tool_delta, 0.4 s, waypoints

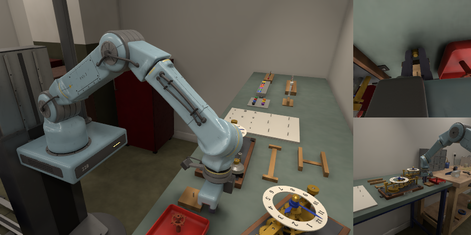R 98 447 449, 0 100 -1, -43 -1 -90, 13. Base. Camera 461, 0 41 91, 100 0 0

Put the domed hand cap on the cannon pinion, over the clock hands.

R500498460500500500487
